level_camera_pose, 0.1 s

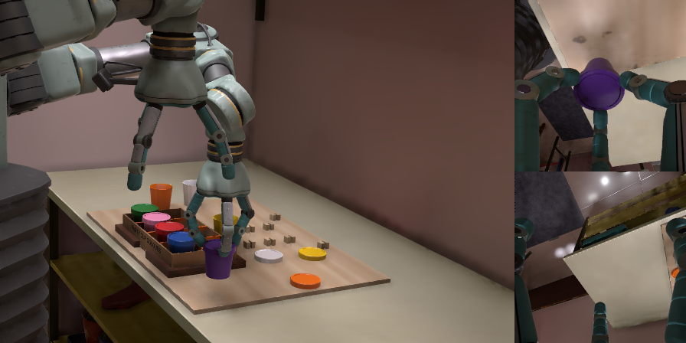R -104 288 1120, -1 100 0, 42 0 91, 142, tips 0 -82 147, 71 41 147, -71 41 147. L -36 487 1396, 0 100 0, 74 0 67, 49, tips 0 32 145, 30 -15 145, -28 -16 145. Base. Camera 598, 1 25 97, 100 -6 0
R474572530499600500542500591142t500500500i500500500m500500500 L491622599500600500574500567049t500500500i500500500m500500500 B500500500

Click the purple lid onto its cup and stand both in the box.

R473572530500600500542500591142 L486608615500600500574500567034t500475490i465518482m533518482
